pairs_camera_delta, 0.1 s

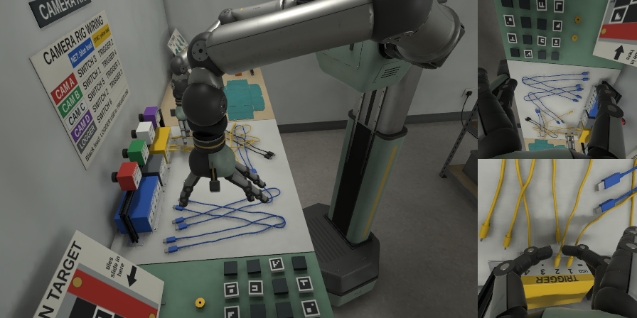R -242 -110 1323, 4 89 46, 33 42 -85, 13, tips 0 -16 129, 23 100 131, 0 14 131, -23 99 132. L -48 88 631, 5 78 62, -100 7 -2, 126, tips 0 76 145, 23 -102 129, 0 -74 147, -23 -102 129. Base. Camera 791, -5 -78 -62

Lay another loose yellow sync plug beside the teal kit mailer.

R: position x=+6 y=+14 z=-4 rotation rx=+1.5 ry=-3.6 rz=-1.3 grip=+1 thumb thumb_x=+0 thumb_y=+0 thumb_z=+0 index index_x=+0 index_y=+1 index_z=-2 middle middle_x=+0 middle_y=+0 middle_z=-1 ring ring_x=+0 ring_y=+3 ring_z=-3 | L: position x=+0 y=-1 z=+0 rotation rx=+0.0 ry=+0.0 rz=+0.1 thumb thumb_x=+0 thumb_y=+0 thumb_z=+0 index index_x=+0 index_y=+0 index_z=+1 ring ring_x=+0 ring_y=+0 ring_z=+1 | base forward=+0 left=+0 turn_left=+0.0
